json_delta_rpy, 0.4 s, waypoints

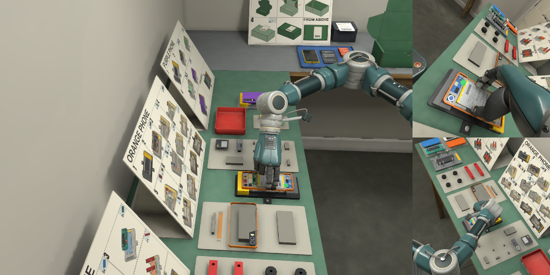R 498 -64 38, 1 1 -100, -20 98 0, 37, tips 14 20 125, 24 70 125, 7 74 125, -10 42 56, -22 42 51. Base. Camera 378 825 833, 27 -76 -59, -94 -33 -2

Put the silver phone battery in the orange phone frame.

{"arm": {"position": {"x": 0.7, "y": 0.3, "z": 1.4}, "rotation": {"roll": -0.1, "pitch": 0.2, "yaw": 0.0}, "grip": 0.47, "thumb": {"thumb_x": 1.0, "thumb_y": -3.0, "thumb_z": 0.0}, "index": {"index_x": -0.5, "index_y": 7.2, "index_z": 0.1}, "middle": {"middle_x": -0.1, "middle_y": 3.1, "middle_z": 0.0}, "ring": {"ring_x": 0.1, "ring_y": -2.2, "ring_z": 6.6}, "little": {"little_x": 0.0, "little_y": -2.4, "little_z": 5.8}}, "base": {"forward": 0.1, "left": 0.1, "turn_left": 0.0}}
